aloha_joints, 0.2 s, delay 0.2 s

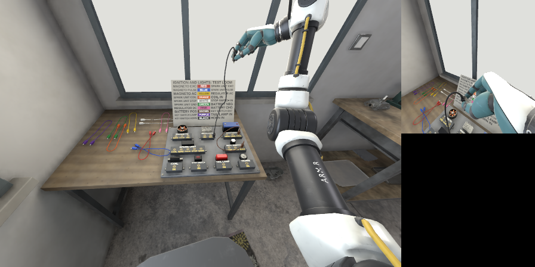R joints 86 28 68 62 -103 21, 632 -288 473, 6 67 -74, 98 10 17, 0, tips 14 37 124, 16 58 126, 7 45 62, -10 43 56, -22 42 51. Torso joints 306. Base. Camera 114 -10 594, 71 -20 -68, -25 -97 3
[1.494, 0.485, 1.183, 1.076, -1.794, 0.371, 0.00, 0.014, 0.037, 0.124, 0.016, 0.058, 0.126, 0.007, 0.045, 0.062, -0.010, 0.043, 0.056, -0.022, 0.042, 0.051, 0.306, 0.000, 0.000, 0.000]

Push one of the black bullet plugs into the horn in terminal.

[1.495, 0.483, 1.181, 1.073, -1.796, 0.375, 0.00, 0.018, 0.055, 0.117, 0.019, 0.039, 0.118, 0.007, 0.045, 0.063, -0.010, 0.042, 0.056, -0.021, 0.041, 0.051, 0.306, 0.000, 0.000, 0.000]
